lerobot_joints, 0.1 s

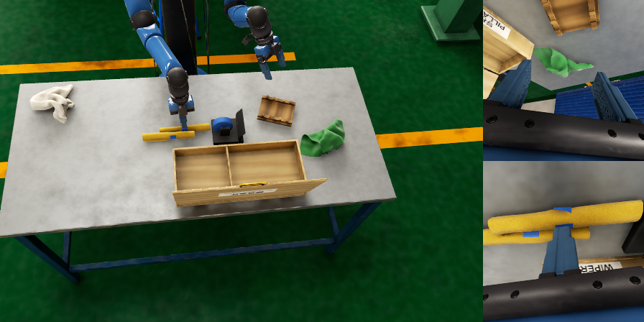R joints -19 21 76 -4 -82 14, 597 -52 912, 26 3 -96, -9 100 0, 0. L joints 5 8 124 -18 -105 26, 514 322 1092, 39 34 -85, -65 76 0, 80. Torso joints 787. Base. Camera 1534 -88 2312, -46 15 -88, 18 98 8
{"right_j1.pos": -19.0, "right_j2.pos": 21.0, "right_j3.pos": 76.0, "right_j4.pos": -3.5, "right_j5.pos": -82.0, "right_j6.pos": 14.2, "right_grip.pos": 0, "left_j1.pos": 5.1, "left_j2.pos": 7.9, "left_j3.pos": 124.4, "left_j4.pos": -18.4, "left_j5.pos": -105.1, "left_j6.pos": 26.1, "left_grip.pos": 86, "t1.pos": 786.8, "forward.pos": 0.0, "left.pos": 0.0, "turn_left.pos": 0.0}

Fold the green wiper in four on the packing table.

{"right_j1.pos": -18.5, "right_j2.pos": 16.1, "right_j3.pos": 88.8, "right_j4.pos": -2.7, "right_j5.pos": -85.8, "right_j6.pos": 9.9, "right_grip.pos": 15, "left_j1.pos": 10.9, "left_j2.pos": 8.6, "left_j3.pos": 123.1, "left_j4.pos": -13.6, "left_j5.pos": -103.7, "left_j6.pos": 19.4, "left_grip.pos": 82, "t1.pos": 786.8, "forward.pos": 0.0, "left.pos": 0.1, "turn_left.pos": 0.0}
